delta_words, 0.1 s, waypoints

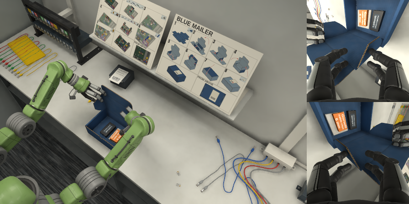R -119 1101 714, -30 71 63, -59 -66 46, 42, tips 18 -32 146, 18 25 145, -18 26 145, -18 -25 145. L -284 1102 839, 69 71 -13, -60 67 44, 51, tips 19 34 147, 18 -33 147, -18 -33 146, -18 33 147. Base. Camera 2168, 0 81 59, 100 0 0

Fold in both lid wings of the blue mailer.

R right 12 up 2 near 7 tipaway 10 cw 16 tipleft 20 open 8t500500500i500508501m500508501r500491501 L left 10 up 1 away 9 tipnear 15 ccw 17 tipright 15 close 3t500496499i500500500m500500500r500500500 B500500500
